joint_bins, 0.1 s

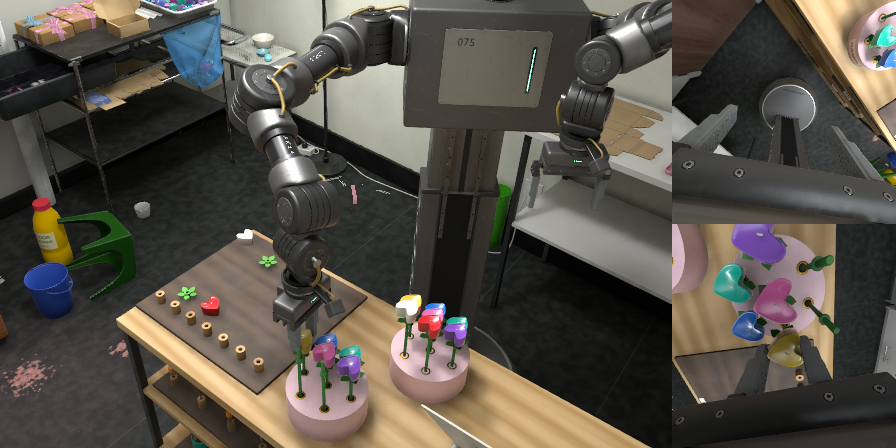R joints 93 32 -117 70 -67 10 -110, 609 -350 163, 0 -1 -100, 87 -50 1, 37. L joints 128 14 -121 136 -51 12 -153, 364 131 321, 0 0 -100, 0 -100 0, 110. Torso joints 890. Camera 1430 -232 1043, -80 -6 -60, -7 100 0

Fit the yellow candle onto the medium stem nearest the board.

128 128 128 128 128 128 128 73 128 128 128 128 128 128 128 255 128
